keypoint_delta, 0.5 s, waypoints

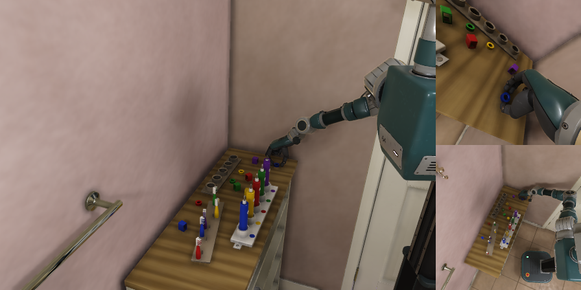R 267 827 1420, 0 100 0, -93 0 37, 30, tips 15 24 124, 24 69 126, 6 69 125, -10 40 66, -21 39 60. Base. Camera 1703, 0 46 89, 100 -1 0

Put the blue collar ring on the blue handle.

R499502499505499499496499502t500500500i500500500m500500500r500500500l501500499 B500500500
